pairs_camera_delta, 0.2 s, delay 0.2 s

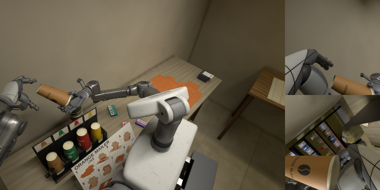R -399 26 896, -9 -5 -99, -50 86 0, 72, tips 12 9 134, 25 99 135, 7 95 135, -11 96 132. L -457 -4 728, 12 19 97, 34 92 -22, 104, tips 9 10 133, 26 -112 135, 7 -112 136, -11 -44 71. Base. Camera 1164, 12 -72 -69

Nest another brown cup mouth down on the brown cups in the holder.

R: position x=+3 y=+2 z=-7 rotation rx=+5.6 ry=-9.9 rz=+0.2 grip=-2 thumb thumb_x=+0 thumb_y=+1 thumb_z=+0 index index_x=+0 index_y=+0 index_z=+0 middle middle_x=+0 middle_y=+0 middle_z=+0 ring ring_x=+0 ring_y=+0 ring_z=+0 | L: rotation rx=+0.0 ry=+0.0 rz=+0.0 grip=-1 thumb thumb_x=+0 thumb_y=-1 thumb_z=+0 index index_x=+0 index_y=+0 index_z=+0 middle middle_x=+0 middle_y=+1 middle_z=+0 ring ring_x=+0 ring_y=+0 ring_z=+0 | base forward=+0 left=+0 turn_left=+0.0
